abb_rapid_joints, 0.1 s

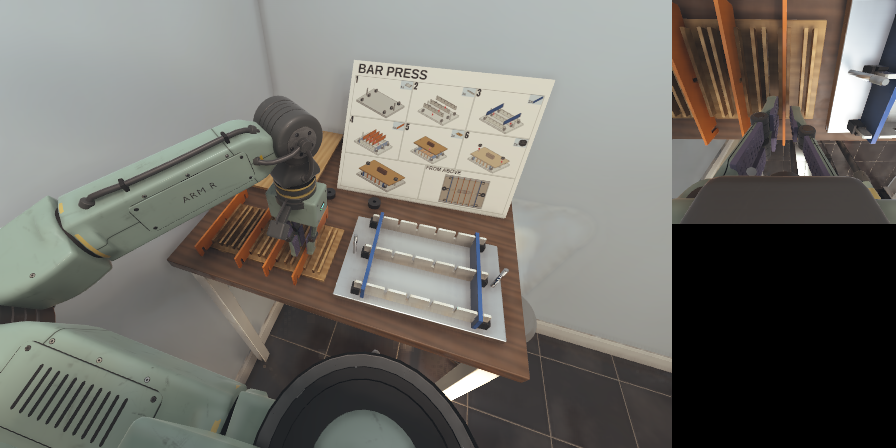R joints -94 99 74 132 -108 -96 -35, 529 155 905, 0 0 -100, -8 -100 0, 15. Torso joints 618. Base. Head 14 50. Camera 231 18 1344, 63 15 -76, 24 -97 0
MoveAbsJ [-94.3,98.8,73.6,131.6,-107.6,-96.3,-34.9], vmax, fine, tool0;
g_MoveTo 14.6;
Set_torso [618.2];
Set_base [0.0,0.0,0.0];
Set_head [13.7,49.6];

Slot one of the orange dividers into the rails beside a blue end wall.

MoveAbsJ [-94.4,97.3,76.0,132.7,-104.9,-95.2,-35.1], vmax, fine, tool0;
Set_base [-0.1,-0.2,0.0];
